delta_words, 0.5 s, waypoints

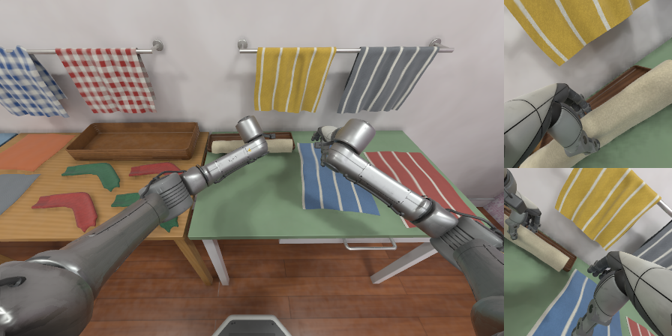R 257 482 560, 0 98 21, 0 -21 98, 104, tips 9 -10 133, 25 112 135, 7 113 136, -11 113 132. L 3 557 697, 0 98 19, 2 19 -98, 42, tips 13 -17 135, 26 -76 136, 7 -76 136, -11 -76 132. Base. Head 0 46. Camera 1426, 0 72 69, 100 0 0

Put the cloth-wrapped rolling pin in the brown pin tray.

R right 0t500500500i500500500m500500500r500500500 L up 1 close 15t504466491i498518495m500511497r500504499 B519500499
